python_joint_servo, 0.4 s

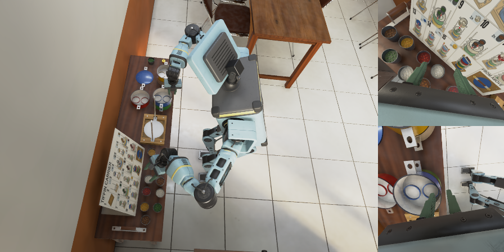R joints 110 49 -100 124 80 -80 -22, 399 -196 118, 0 0 -100, -99 -14 0, 28. L joints 111 69 -109 124 40 -75 -83, 489 386 125, 50 30 -81, 50 -87 -1, 67. Torso joints 431. Base. Camera 383 841 1586, -7 -47 -88, -99 -4 10
right.servo_j([1.917, 0.849, -1.752, 2.160, 1.397, -1.402, -0.382])
right.gripper.move(0.028)
left.servo_j([1.943, 1.208, -1.896, 2.163, 0.699, -1.306, -1.447])
left.gripper.move(0.067)
torso.move(0.431)
base.move(0.000, 0.000, 0.000)

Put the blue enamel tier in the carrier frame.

right.servo_j([1.872, 0.811, -1.808, 2.112, 1.329, -1.339, -0.373])
left.servo_j([1.959, 1.207, -1.912, 2.164, 0.702, -1.303, -1.443])
